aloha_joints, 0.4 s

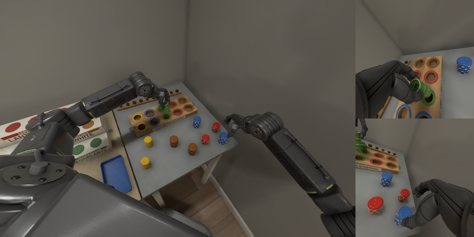R joints 42 31 -52 105 37 -68 45, 535 -45 113, -5 24 -97, 96 27 2, 60, tips 12 3 105, 20 75 105, 5 75 106, -8 33 55, -18 33 50. L joints 40 57 -43 103 53 -62 42, 556 270 130, -3 -21 -98, -100 -2 4, 25, tips 13 -19 105, 20 -56 106, 5 -57 105, -8 -36 47, -18 -35 42. Torso joints 753. Base. Head 22 51. Camera 124 29 618, 59 24 -77, 37 -93 0
[0.691, 0.988, -0.758, 1.790, 0.926, -1.077, 0.726, 0.31, 0.013, -0.019, 0.105, 0.020, -0.056, 0.106, 0.005, -0.057, 0.105, -0.008, -0.036, 0.047, -0.018, -0.035, 0.042, 0.734, 0.534, -0.916, 1.825, 0.649, -1.181, 0.780, 0.75, 0.012, 0.003, 0.105, 0.020, 0.075, 0.105, 0.005, 0.075, 0.106, -0.008, 0.033, 0.055, -0.018, 0.033, 0.050, 0.753, 0.000, 0.000, 0.000, 0.383, 0.884]

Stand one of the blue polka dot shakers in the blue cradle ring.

[0.685, 0.933, -0.848, 1.805, 0.662, -1.130, 0.755, 0.12, 0.015, -0.041, 0.098, 0.019, -0.044, 0.102, 0.005, -0.047, 0.101, -0.008, -0.036, 0.047, -0.018, -0.035, 0.042, 0.773, 0.484, -1.040, 1.787, 0.482, -1.271, 0.722, 0.75, 0.012, 0.003, 0.105, 0.020, 0.076, 0.105, 0.005, 0.076, 0.106, -0.008, 0.033, 0.055, -0.017, 0.033, 0.050, 0.753, 0.000, 0.000, 0.000, 0.381, 0.884]
